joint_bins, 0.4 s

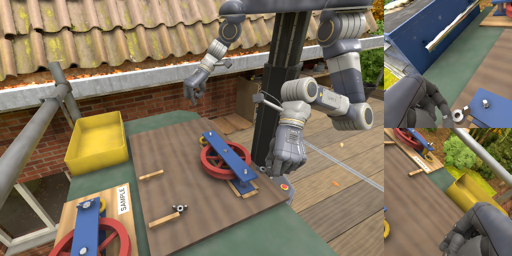R joints 64 35 -91 135 2 -103 53, 396 -183 953, 13 -2 -99, 96 -24 13, 0, tips 21 45 80, 17 48 124, 6 44 75, -10 40 67, -23 39 60. L joints 49 31 -68 105 6 -82 61, 529 200 888, 15 -20 -97, -86 -51 -2, 0, tips 17 -37 106, 19 -52 108, 7 -45 62, -10 -43 56, -22 -42 51. Torso joints 585. Base. Camera 929 291 1266, -62 -58 -52, -66 75 -5

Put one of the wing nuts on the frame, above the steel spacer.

128 128 128 128 128 128 128 0 128 128 128 128 128 128 128 128 128 128 128 128 128 128 128 137 143 128 119 178 154 73 0 128 128 128 128 128 128 128 128 128 128 128 128 128 128 128 128 128 128 128
